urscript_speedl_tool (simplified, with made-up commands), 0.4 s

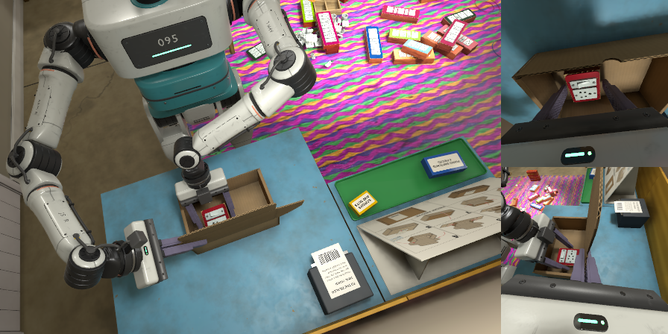R -190 755 187, 62 71 34, 32 16 -93, 2. L -177 889 278, 12 93 -35, 94 0 33, 87. Base. Camera 917, -8 89 45, 100 9 0

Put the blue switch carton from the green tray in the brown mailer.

right: speedl(in_tool([0.000, 0.000, 0.000, 0.00, 0.00, 0.00]), a=5)
right: rq_move(245)
left: speedl(in_tool([-0.049, -0.002, -0.139, 0.00, 0.00, 0.00]), a=5)
left: rq_move(81)
set_base([0.000, 0.000, 0.000])
